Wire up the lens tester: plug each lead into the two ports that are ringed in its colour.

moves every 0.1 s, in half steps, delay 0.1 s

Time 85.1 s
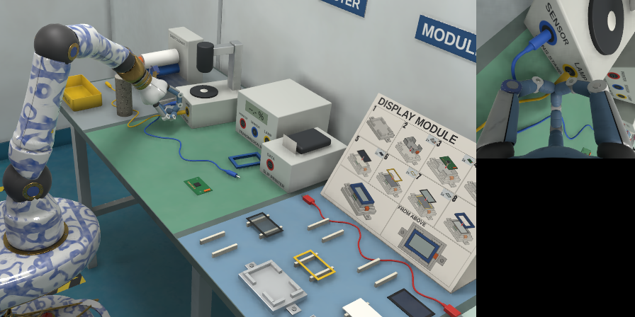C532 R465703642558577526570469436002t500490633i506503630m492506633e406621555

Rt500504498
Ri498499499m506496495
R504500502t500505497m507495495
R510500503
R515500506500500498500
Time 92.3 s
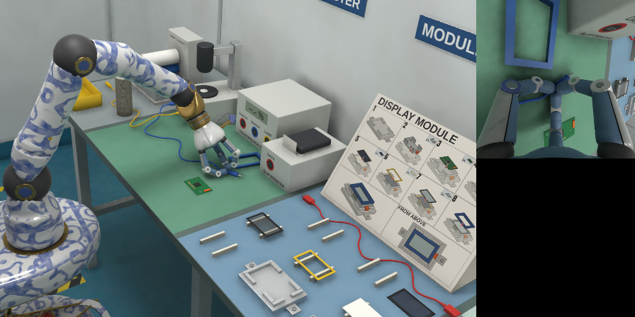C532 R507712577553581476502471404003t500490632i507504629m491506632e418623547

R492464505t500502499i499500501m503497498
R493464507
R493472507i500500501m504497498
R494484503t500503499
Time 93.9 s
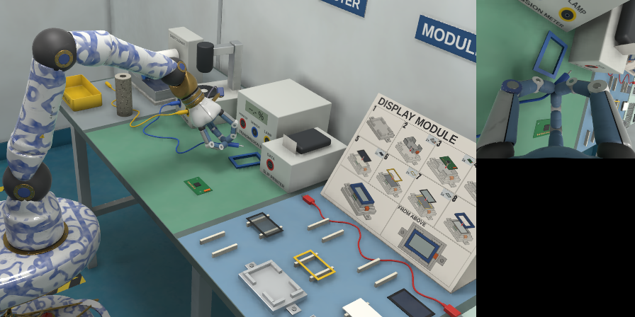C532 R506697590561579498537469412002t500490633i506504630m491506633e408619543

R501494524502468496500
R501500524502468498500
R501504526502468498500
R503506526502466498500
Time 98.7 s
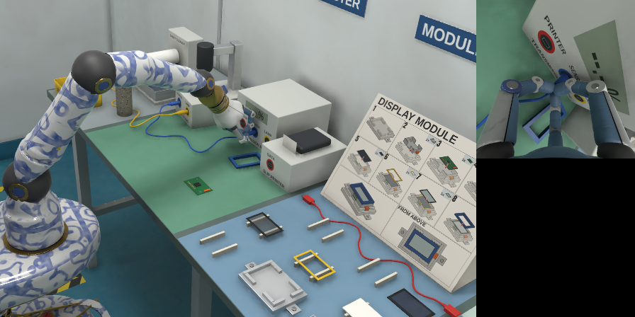C532 R519703614554576536579468448002t500490633i505503630m490506634e430628538

hold
Rt500504498i499499500m505496496
Rt500505497i499499499m506495495
Rt500504497
Rm505496496
Rt500504498i499499500
R498500498t500502498i501500500m503497497
R496500498t500497499i505503501m498499498
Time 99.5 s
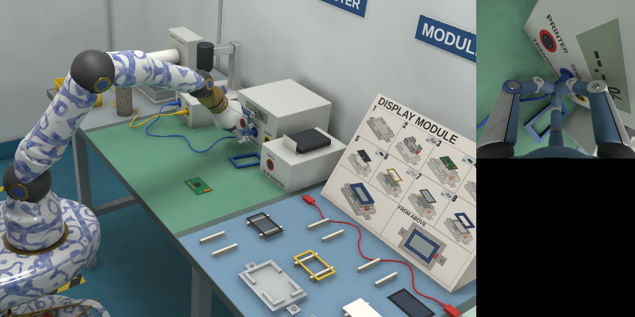C532 R519703614554576536579468448001t500491634i505503631m492506634e429628538

R496500496t500491500i510505502m493503499
R496498496t500489501i511506502m491504499
R496498498t500492500
R496500496
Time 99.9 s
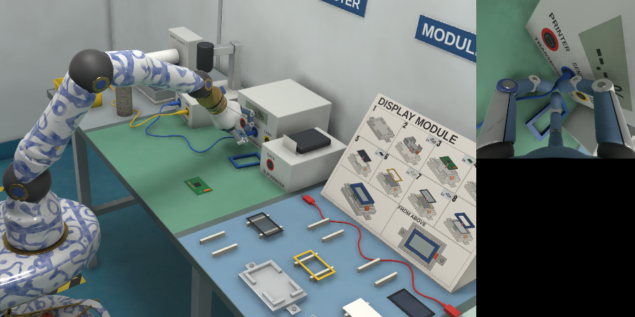C532 R518703613554576536579468449019t500482634i515508633m485509632e428628538

R491492493498498502500
R485476490496494504500
R475460489494488505500
R464446488495482507500e491496453
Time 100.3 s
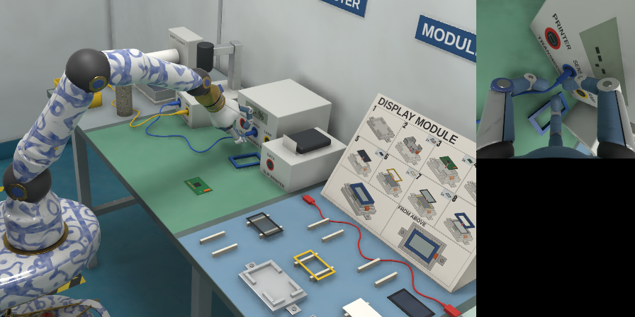C532 R515699612551578536582468452024t500480633i517510633m483510632e426626534

R447442496495476507500e496502442
R431444510494472505500e498506442
R416450527496468504500e506512447
R414456538500466502500e509512457
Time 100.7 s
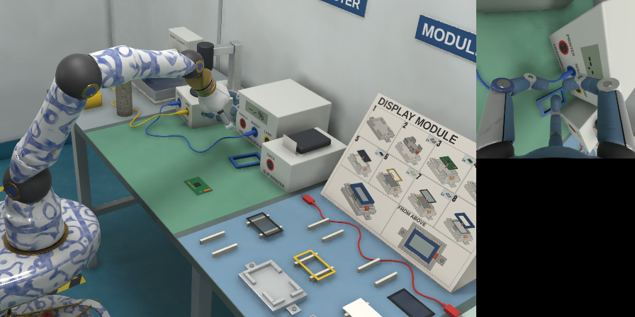C532 R501687613541581542590470469024t500480633i517510633m483510632e425627522

R412460542500466502500e514514466
R412462544500468502500e519516476
R412462546500468502500
R412464546500466502500
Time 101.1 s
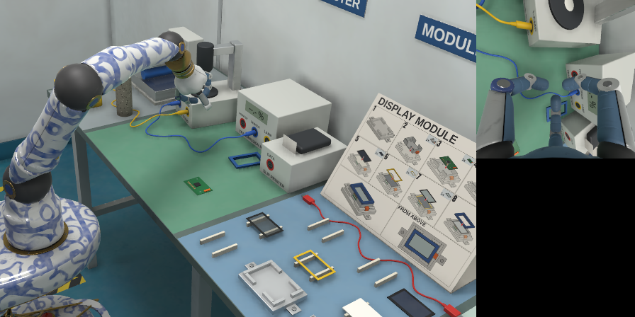C532 R481679622530581550595470492024t500480633i517510633m483510632e427629517

R413468550500466502500
R413470554500468502500e528514517
R416474557502472502500e529514527
R418480563502472502500e520506540
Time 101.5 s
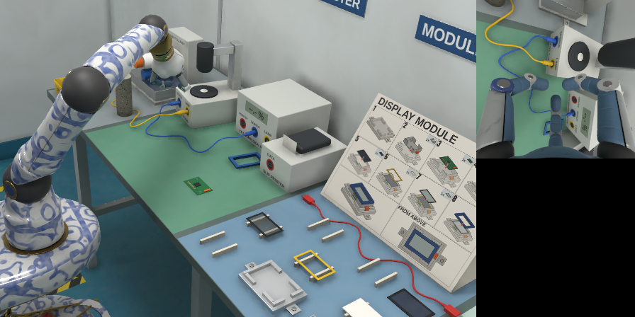C532 R462672633516581556594471516024t500480633i517510633m483510632e432631521

R421484567500474500500
R423488571500476500500
R426490574500476502500
R430494576500478502500e506504572
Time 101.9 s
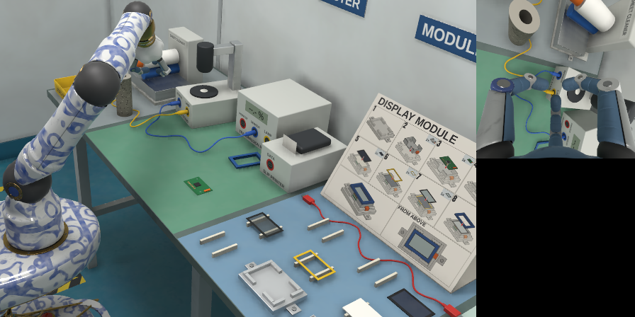C532 R444668649505582558590471534024t500480633i517510633m483510632e434631535

R430496580502478500500e500504574
R428498580502480500500e498508579
R432498578502480500500e499514581
R432498580502480500500e495520585
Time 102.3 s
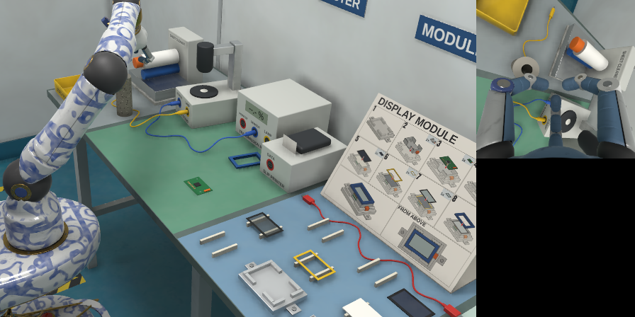C532 R428668666495582557583471548024t500480633i517510633m483510632e434633553

R430498580502480500500e490524590
R428498580502480500500e482528593
R430498580502480500500e474532593
R430498582502480502500e464536598
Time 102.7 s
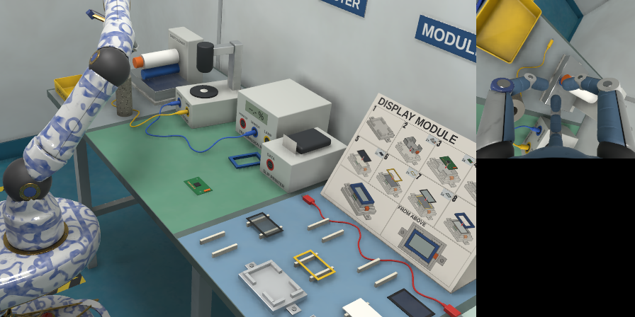C532 R412667684486582556574471560024t500480633i517510633m483510632e430640574

R436510577502480500500e462540593
R440530577502478500500e459548587
R458556561502480500500
R486582536502486500500
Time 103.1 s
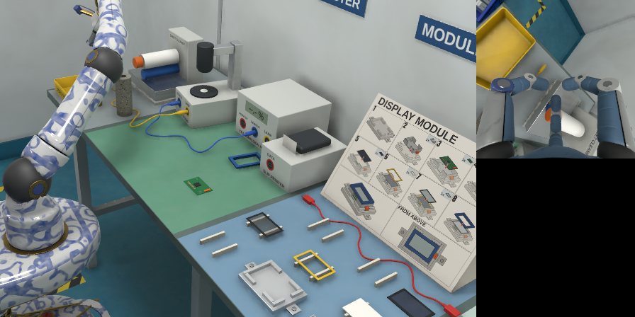C532 R398672701477582553564472572024t500480633i517510633m483510632e422650593

R509594513502492500500
R520596500502494502500
R521586494
R521572492500498500500
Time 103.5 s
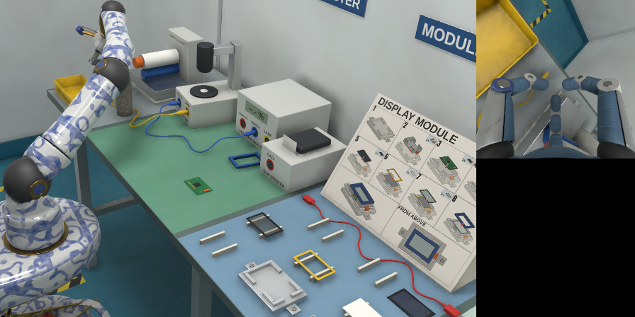C532 R400693704473581552559471575024t500480633i517510633m483510632e431657592

R515556492
R513542493
R508524495
hold
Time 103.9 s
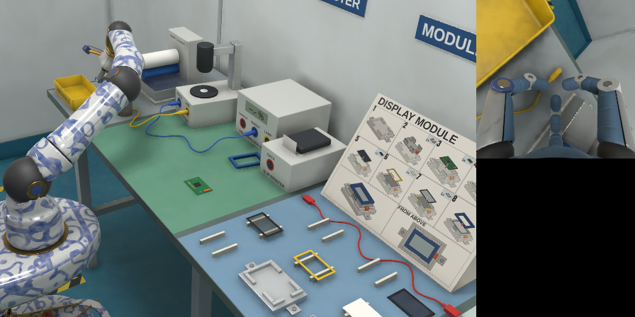C532 R403704702473581552558471576024t500480633i517510633m483510632e436660590

hold
hold
R500500500
R500502500
R499512506500498500500
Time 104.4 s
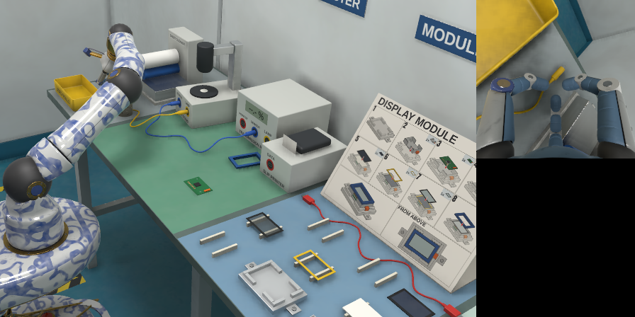C532 R403705702473581552558471576024t500480633i517510633m483510632e436660590

R497522512500496500500
R496526515500496500500
R493524513502496500500
R495520511
